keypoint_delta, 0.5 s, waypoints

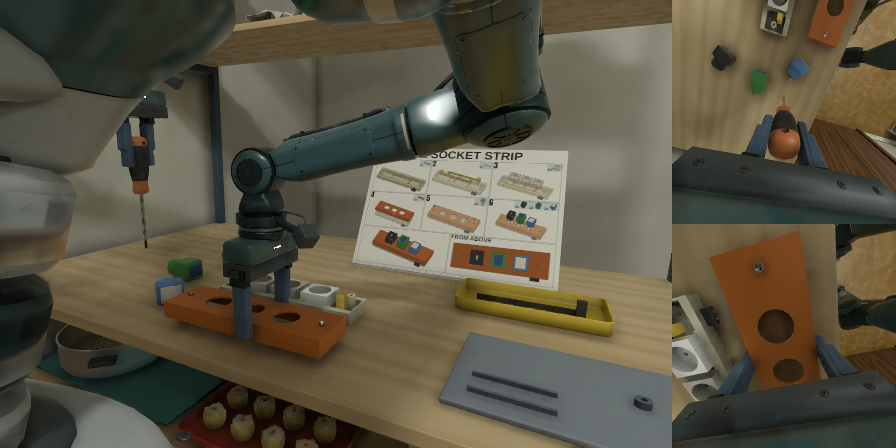R -100 248 541, 0 100 0, -45 0 -89, 78. L -352 36 730, 1 100 -1, -40 0 -92, 33. Base. Camera 281, 0 20 98, 100 -1 0

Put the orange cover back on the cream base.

R522455559495500492503500509 L511498500513500529486500470 B500500500
